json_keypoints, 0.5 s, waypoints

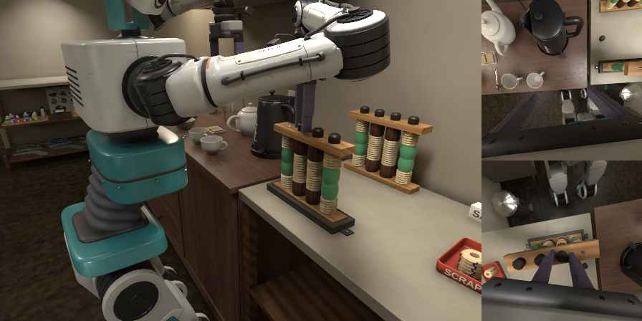R 415 -200 223, 0 0 -100, 39 92 0, 37. L 400 141 314, 0 0 -100, 0 -100 0, 128. Base. Camera -153 -771 443, 51 78 -37, 83 -56 -2
{"right": {"points": [415.3, -200.0, 342.7, 403.9, -226.3, 222.8, 426.1, -174.0, 222.7]}, "left": {"points": [399.7, 140.6, 433.7, 399.8, 66.6, 313.7, 399.6, 214.6, 313.7]}, "base": [0.0, 0.0, 0.000]}

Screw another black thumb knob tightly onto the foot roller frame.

{"right": {"points": [415.1, -200.2, 342.4, 413.7, -210.1, 222.4, 416.5, -190.3, 222.4]}, "left": {"points": [399.6, 140.6, 433.8, 399.7, 66.6, 313.9, 399.5, 214.6, 313.8]}, "base": [-0.2, 0.0, 0.000]}
